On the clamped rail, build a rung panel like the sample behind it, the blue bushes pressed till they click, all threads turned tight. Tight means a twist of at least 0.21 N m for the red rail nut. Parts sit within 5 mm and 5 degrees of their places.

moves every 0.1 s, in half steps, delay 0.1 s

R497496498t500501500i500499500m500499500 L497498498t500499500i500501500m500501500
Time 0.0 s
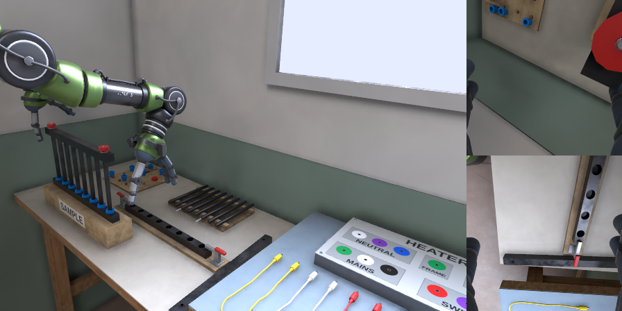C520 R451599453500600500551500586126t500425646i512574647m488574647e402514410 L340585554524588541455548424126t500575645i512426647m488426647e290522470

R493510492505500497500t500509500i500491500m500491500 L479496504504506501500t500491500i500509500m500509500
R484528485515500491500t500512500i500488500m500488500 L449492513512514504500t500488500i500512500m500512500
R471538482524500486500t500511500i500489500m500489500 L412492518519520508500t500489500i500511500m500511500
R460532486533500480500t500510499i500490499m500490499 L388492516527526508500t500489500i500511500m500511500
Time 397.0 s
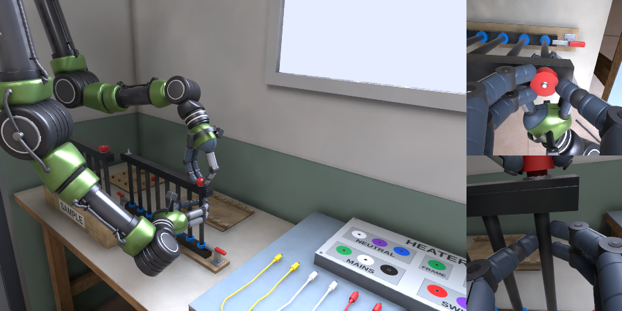C520 R482612458557500582582500443008t500488645i512512646m488512645e410545404 L482593459500600501568501427017t500519644i512484646m488487645e388542500

L499500502498630499500t500485494i500514495m500511495
L500500500497632500500t500483493i500515494m500513494
L500500500497632500500t500481492i500517493m500515494
L498500499499632502500t500480491i500518492
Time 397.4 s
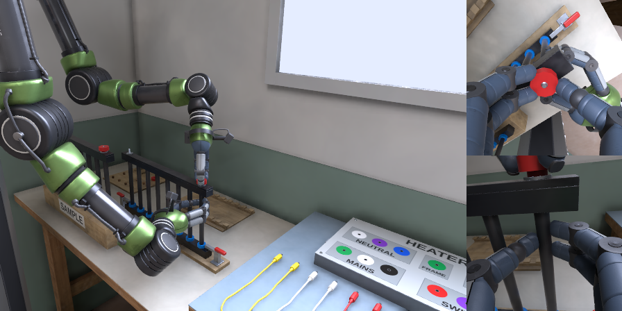C520 R482612458558500582582500442008t500488645i512512646m488512645e410545404 L483593460500600500496500400016t500519644i512484646m488487645e398539499

L498498499500626500500
L498498499499588502500i500518493m500515494
hold
L497498500
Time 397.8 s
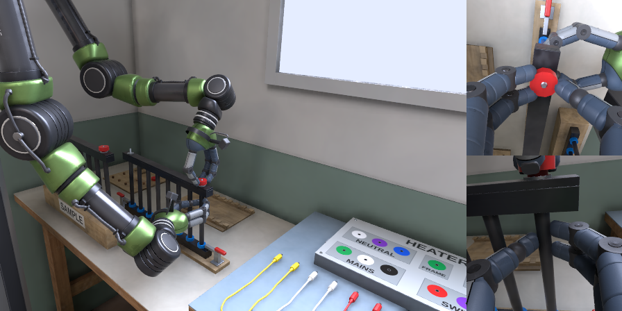C520 R482612458558500582582500442008t500488645i512512646m488512645e410545404 L483593459500600500435500424016t500519643i512484646m488487645e410534496

hold
hold
hold
Lt500485494i500514495m500512495
L497496500500494500500t500495499i500505499m500504499
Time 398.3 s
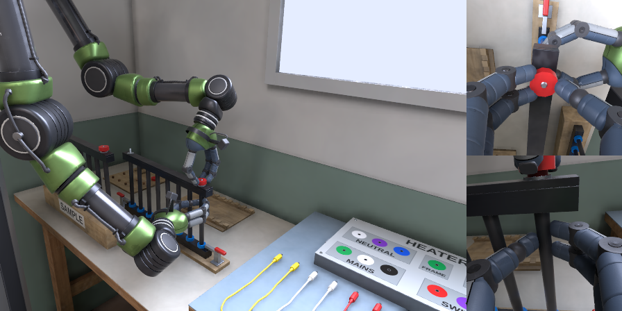C520 R482612458558500582582500442008t500488645i512512646m488512645e410545404 L483593459500600500433500425016t500519643i512484646m488487645e411533495

L497496500501456498500t500501500i500499500m500499500
L497498500501414498500t500502500i500498500m500498500
L497498500498382499500m500498500
L496498502498372499500
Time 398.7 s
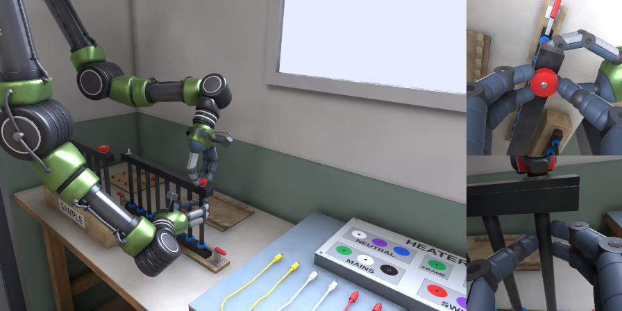C520 R482612458558500582582500442008t500488645i512512646m488512645e410545404 L483593459500600501461501408021t500521644i512482646m488484646e407535497

L496498502498368499500
L497498500498370499500
L497500500498370499500m500501499
L498500499498376499500t500500499
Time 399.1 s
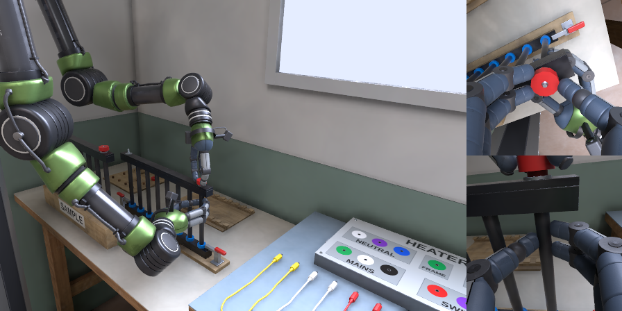C520 R482612458557500582582500443008t500488645i512512646m488512645e410545404 L483593460499600501541501409022t500522644i512482646m488483646e394541500

L498498499498414499500
L498498499500458497500
hold
hold
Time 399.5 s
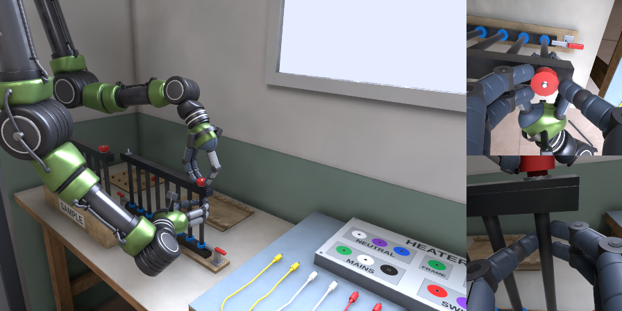C520 R482612458557500582582500443008t500488645i512512646m488512645e410545404 L483593459500600500578500438022t500522643i512482646m488484645e388543500

L497498500500500500500
Lt500500501
Lt500501503i500503501m500501502
Lt500493502
Lt500491501i500504500m500503501
L499500502t500498500i500501500m500501500
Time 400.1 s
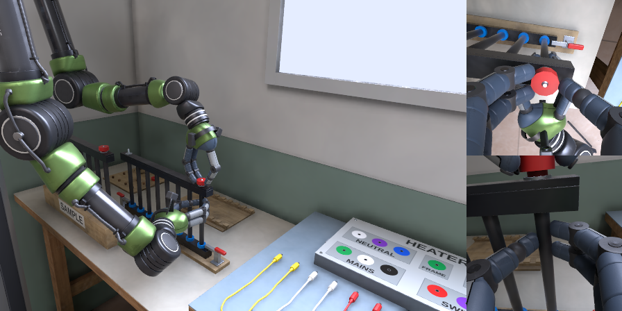C520 R482612458557500582582500443008t500488645i512512646m488512645e410545404 L483593459500600500578500438021t500522645i512483647m488484647e388543500

Lt500487494i500514495m500512495
Lt500474485i500525488m500523489
Lt500469482i500528486m500526487
L497500500t500475487i500522490m500520491
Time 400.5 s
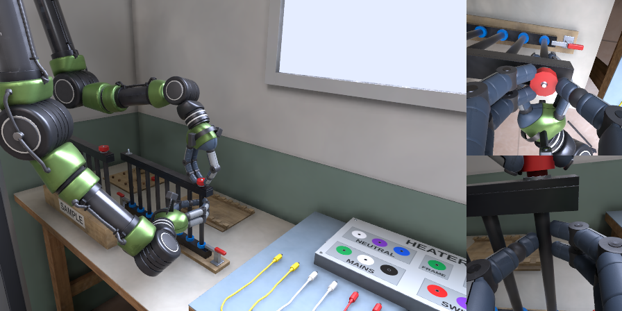C520 R482612458557500582582500443008t500488645i512512646m488512645e410545404 L483593459500600500578500438016t500519645i512485646m488486646e388543500

L497500500500502500500
L497500500500518500500
L497500500500536500500
L497500500498548499500t500474486i500523489m500521490
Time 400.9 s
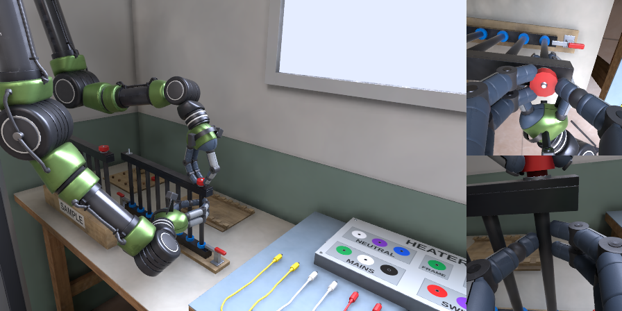C520 R482612458557500582582500443008t500487645i512512646m488512645e410545404 L483593459500600500575500433015t500518644i512485646m488487646e388542500

L499500502498552499500t500470483i500526487m500523488
L499500502498554499500t500467481i500529485m500526487
L499500502500552500500t500466479i500530484m500527486
L497498500500542500500
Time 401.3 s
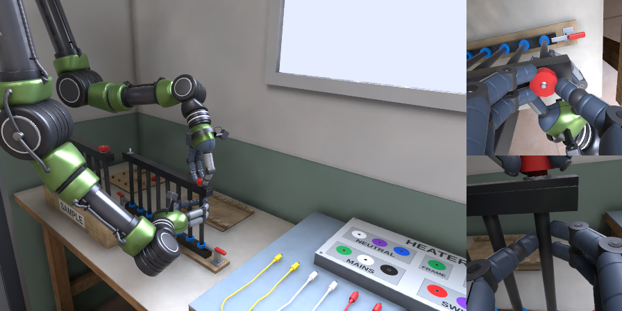C520 R482612458558500582582500442008t500487645i512512646m488512645e410545404 L483593459500600500550500414015t500518644i512485646m488487645e391542500

L497498500498530499500
L497498500498522499500
L499498502498520499500
L499498502500520500500
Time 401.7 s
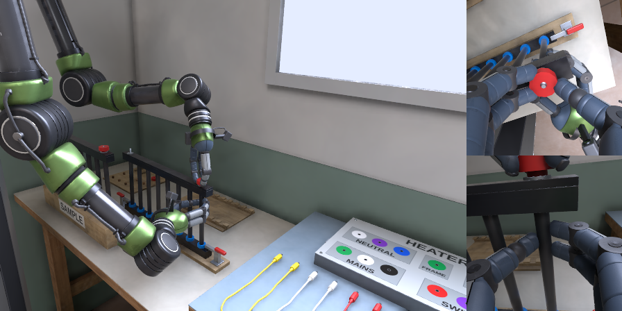C520 R482612458558500582582500442008t500487645i512512646m488512645e410545404 L483593459500600500534500406015t500518644i512485646m488487645e393541500

L499498502500520500500
L497498500500494500500
R497498500
hold
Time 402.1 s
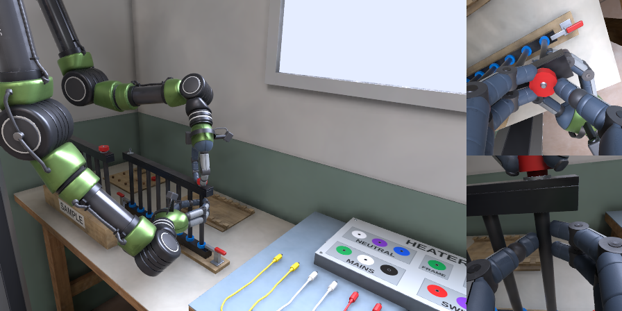C520 R482612458557500582582500443008t500487645i512512646m488512645e410545404 L483593459500600500530500405015t500518643i512485646m488487645e395541500

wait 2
Lt500471484i500527486m500524488
Rt500513495i500490496m500489496 Lt500483493i500516494m500513495
Rt500501500i500499500m500499500 Lt500498500i500502500m500502500
R496500499t500499500i500501500m500501500 L496482502t500501500i500499500m500499500
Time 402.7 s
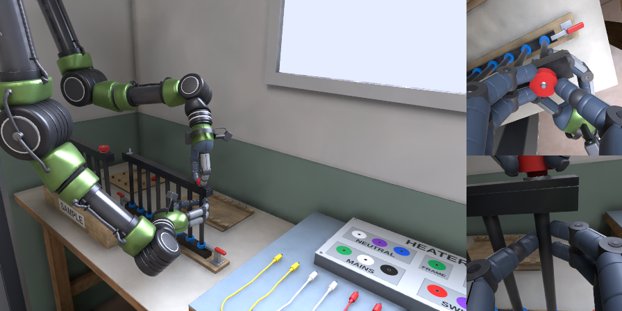C520 R482612458558500582582500442008t500487645i512513646m488513646e409545404 L483593459500600500532500405016t500518644i512485646m488486646e394541500

R496500499t500498500i500502500m500502500 L495452504501502498500t500502500i500498500m500498500
R497500498t500497500i500503500m500503500 L491428513508506496500t500502499i500497499m500497499
R497498498t500493500i500506500m500506500 L481426528520512489500t500505500i500492500m500492500
R490498490i500506500m500506500 L471440541529518486500t500504501m500492501
